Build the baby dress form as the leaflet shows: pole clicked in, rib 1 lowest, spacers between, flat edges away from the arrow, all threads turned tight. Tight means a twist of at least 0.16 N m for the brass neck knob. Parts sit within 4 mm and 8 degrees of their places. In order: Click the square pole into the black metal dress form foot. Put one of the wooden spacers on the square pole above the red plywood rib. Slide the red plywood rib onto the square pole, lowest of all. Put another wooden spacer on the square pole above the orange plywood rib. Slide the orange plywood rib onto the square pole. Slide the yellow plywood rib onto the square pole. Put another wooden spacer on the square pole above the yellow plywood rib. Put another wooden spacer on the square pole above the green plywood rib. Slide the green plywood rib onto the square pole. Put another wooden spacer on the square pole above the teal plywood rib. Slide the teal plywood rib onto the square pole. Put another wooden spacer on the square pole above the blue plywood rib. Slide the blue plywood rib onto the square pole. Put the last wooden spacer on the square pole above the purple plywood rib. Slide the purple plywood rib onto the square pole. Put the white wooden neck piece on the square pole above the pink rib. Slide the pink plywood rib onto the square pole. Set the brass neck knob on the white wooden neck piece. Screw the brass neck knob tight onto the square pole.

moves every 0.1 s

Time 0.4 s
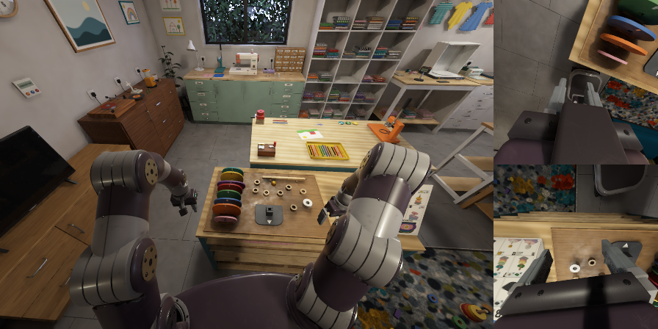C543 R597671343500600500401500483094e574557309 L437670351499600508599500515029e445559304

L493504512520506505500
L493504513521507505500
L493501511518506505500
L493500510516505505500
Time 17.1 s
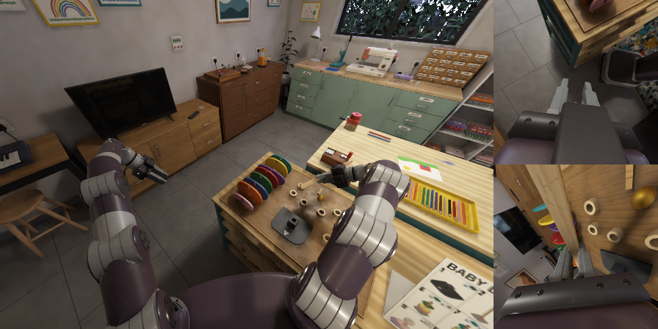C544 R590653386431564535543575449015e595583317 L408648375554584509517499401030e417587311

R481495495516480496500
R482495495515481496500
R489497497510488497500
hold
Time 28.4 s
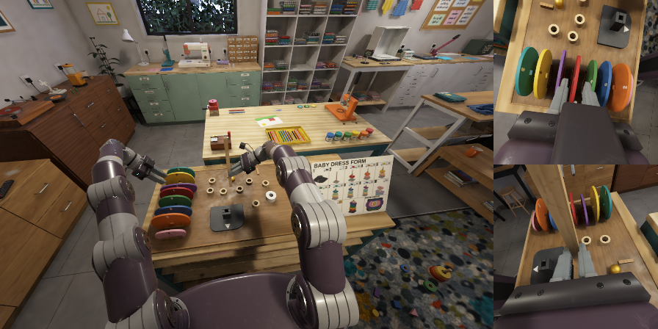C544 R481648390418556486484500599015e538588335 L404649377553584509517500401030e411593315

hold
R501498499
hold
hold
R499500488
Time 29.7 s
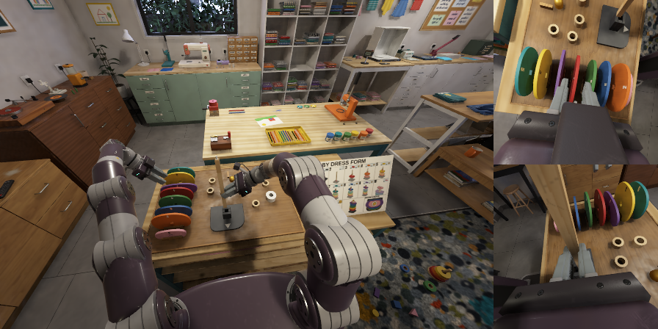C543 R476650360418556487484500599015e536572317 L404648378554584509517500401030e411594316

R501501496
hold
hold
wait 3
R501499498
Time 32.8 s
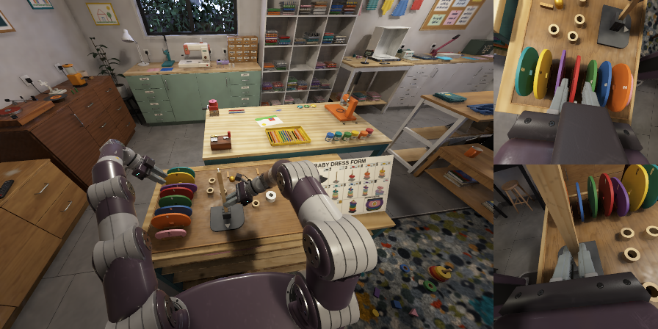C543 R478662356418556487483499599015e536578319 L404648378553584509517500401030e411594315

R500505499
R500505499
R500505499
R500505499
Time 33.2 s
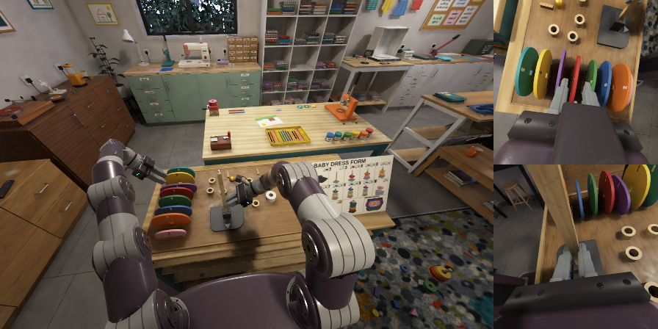C543 R478664356418556486483499599015e535580320 L404648378553584509517500401030e411594315

R500505499
R500507498
R500509498
R499510498
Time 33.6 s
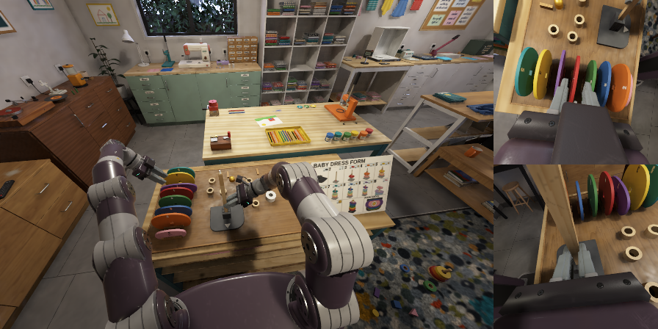C543 R478665357417554487483499599015e535581321 L404648378553584509517500401030e411594316

R500500499500500499500
hold
hold
hold
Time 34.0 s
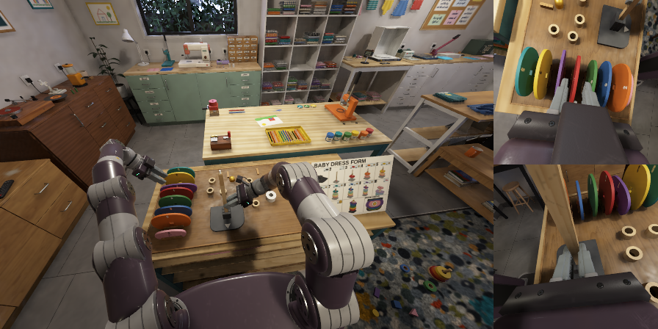C543 R478665356417555486483499599015e536581320 L404648378553584509517500401030e411594315

hold
hold
R500498499500500498500
hold
hold
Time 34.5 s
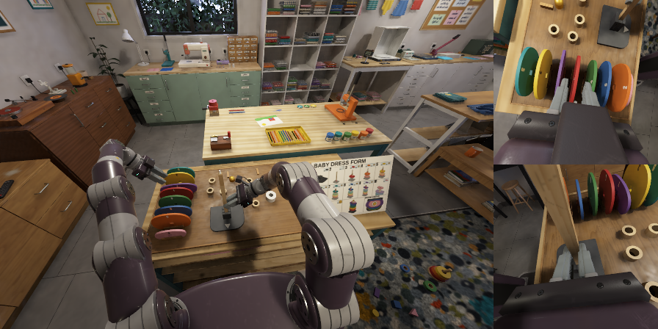C543 R478665356418556486483499599015e536580320 L404648377553584509517500401030e411594315

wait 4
R501499499500500500500
hold
hold
hold
R500499499500500500525 L502508499
R502498499 L503517499
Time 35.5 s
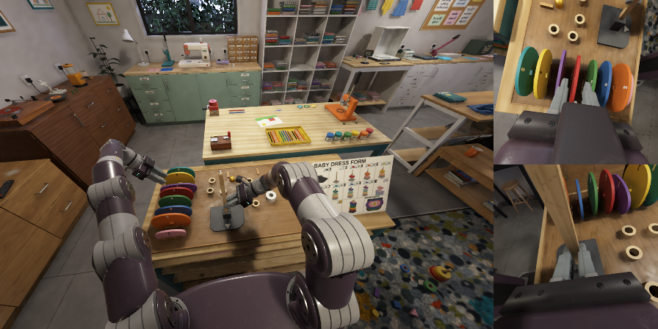C543 R478665356418556486483499599017e536580320 L404650378553584509517500401030e411594315

R509493500 L503522499
R518486502 L503520499
R529479506500501499500 L503513499
R534477512500502499500
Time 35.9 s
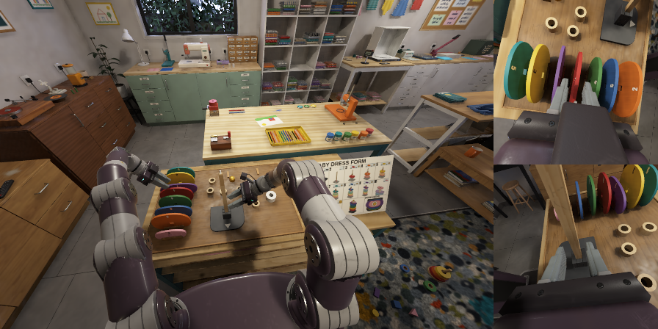C543 R485660358418556487484499599040e540577319 L405658378554584509517500401030e412596316

R524486524501506498500
R508498537501510496526
R491509542501512495500
R479515541501513495500
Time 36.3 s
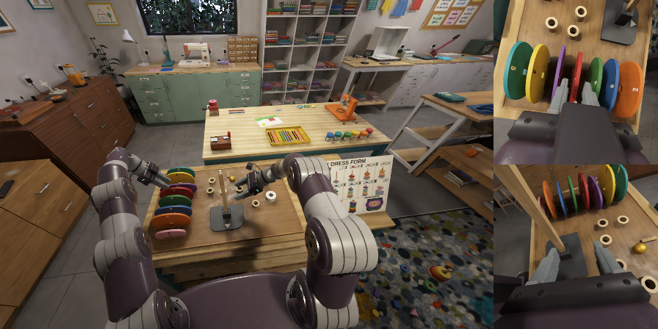C543 R489658371420560497496499600066e541577322 L405658378553584509517500401030e411596316

R469519532500513496500
R463520523499513497500
R459521519499513498500
R458521519499514498500
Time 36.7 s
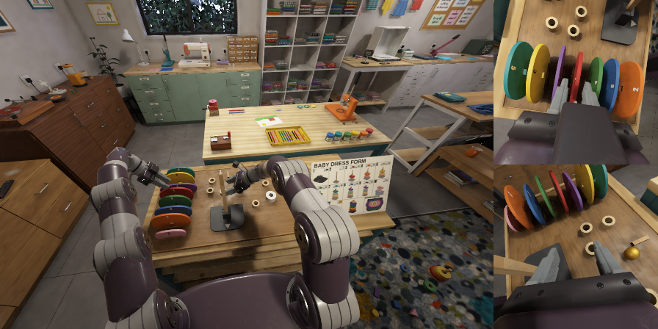C543 R474667382424564509513501599066e532584326 L405658378553584509517500401030e412596316

R458520520500514499500
R459519521501514499500
R467515518502512499500
R476510512502510499500
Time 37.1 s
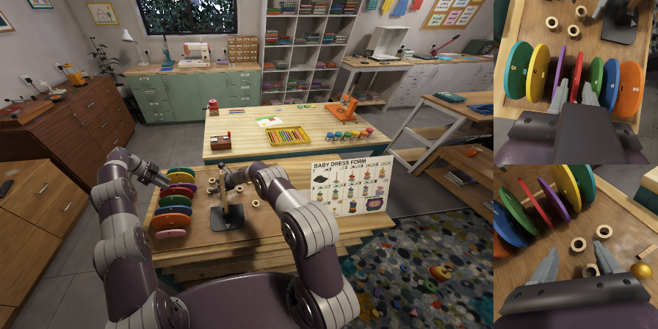C544 R457675390428565522530501595066e521593328 L405658378553584509517500401030e412596316

R488505506
R496501502
hold
hold
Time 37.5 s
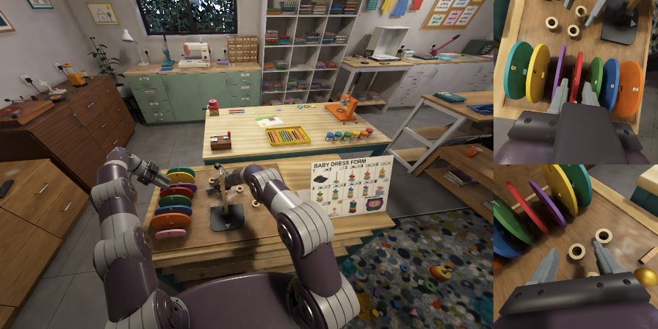C543 R454676392429565527535500594066e518595328 L405658378553584509517500401030e412596316

hold
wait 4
L501497499
hold
hold
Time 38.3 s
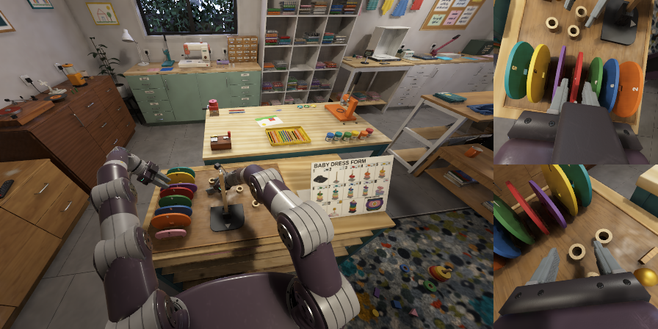C543 R454676392429565527535499594066e518595328 L405658378553584509517500401030e412596316

L502499498
hold
R500500499 L502500499
R496506500 L502504498
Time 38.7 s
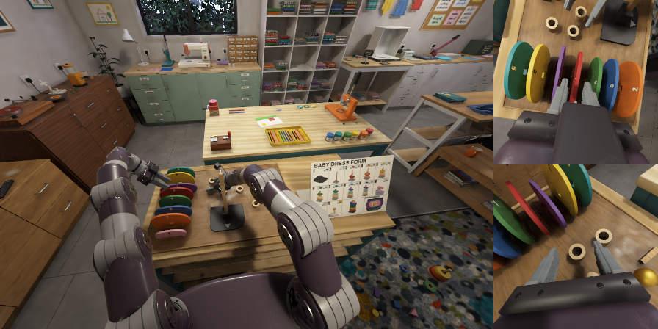C543 R453676392429565527535499594066e518595328 L405658378553584509517500401030e412596316

R492514502500500501500 L502511497501501500500
R490521503 L502519496
R491524504500501501500 L502526496
R494520502 L502525497500500500500
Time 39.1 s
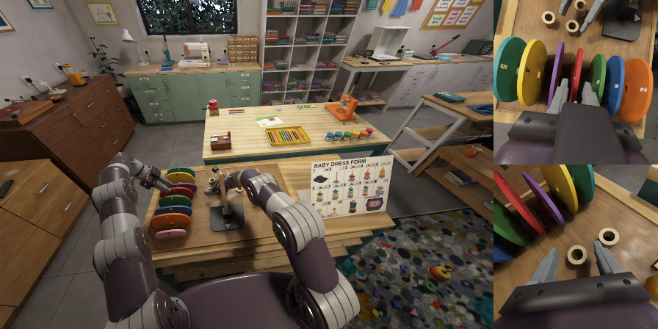C543 R449684393429565526535500594066e516604330 L406665377554584509516500401030e411598316

R497514501 L502521498
R500506499 L502514498
R501502499500500500460 L502509498
R501499499500500500460
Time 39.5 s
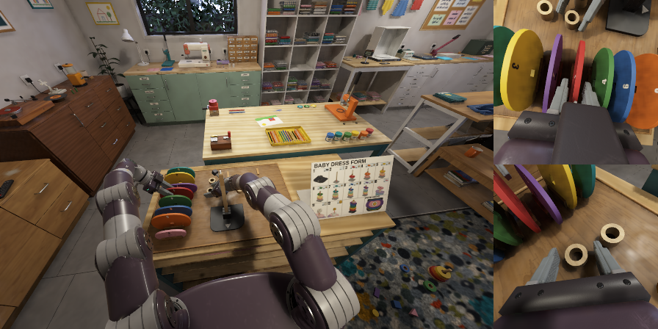C543 R448688394429565527535500594052e515608330 L406673376554584509516500401030e411602317

R501499499500500500460 L501500499
R501499499501500501490
R501499499501500501490 L501499499500500500470
R501499499500500500490
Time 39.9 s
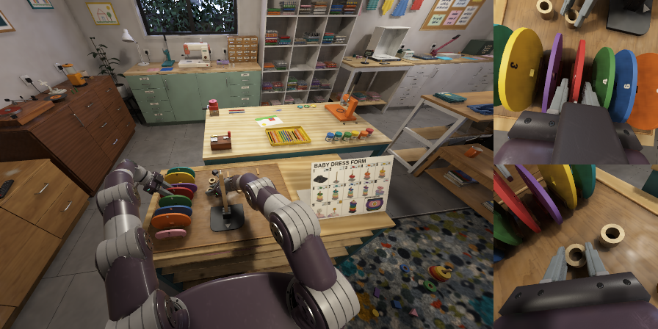C543 R448689394428564527535500594036e515608330 L406673377554584509516500401028e411602317

hold
hold
R501497499
R501487499
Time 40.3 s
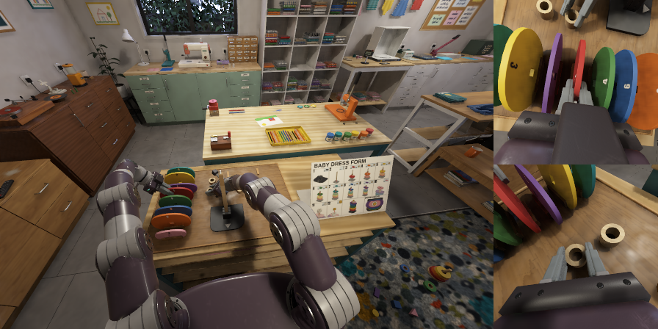C543 R448688394429565527535500594036e515608330 L406673377554584509516500401013e411603317

R501474499 L501496499
R503459498500499500500 L501486499
R506450497499498499500 L501473499
R513446494499496498500 L502458498
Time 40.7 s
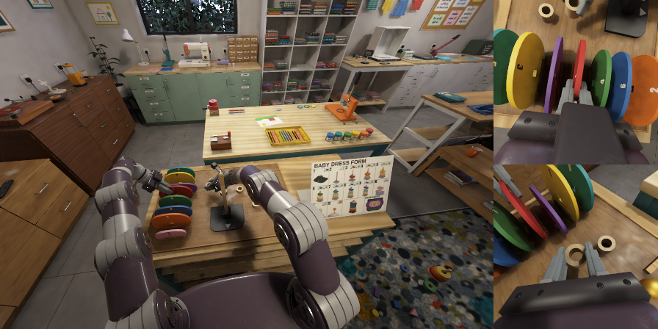C544 R449674393428565526535500594036e517595328 L406668377554584509516500401013e411599316

R519447490498495497500 L502448498502500500500
R523449487498494496500 L505449496507502498500
R525449486498494495500 L509455493513503497500
R526450485498494495500 L514463489520504497500
